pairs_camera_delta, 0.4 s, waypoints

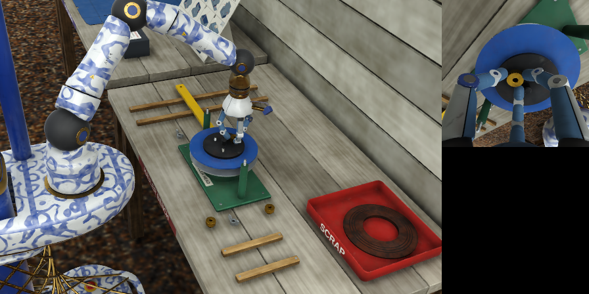R 44 -34 1581, -5 79 60, -74 37 -56, 27, tips 0 -23 146, 17 11 146, -15 16 146. Base. Camera 1063, 6 -79 -61

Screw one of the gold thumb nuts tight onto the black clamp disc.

position x=+0 y=-5 z=-3 rotation rx=+2.9 ry=-41.5 rz=-31.1 grip=+3 thumb thumb_x=+0 thumb_y=-1 thumb_z=+0 index index_x=+2 index_y=+1 index_z=-1 middle middle_x=-3 middle_y=+0 middle_z=+0 | base forward=+0 left=+0 turn_left=+0.0
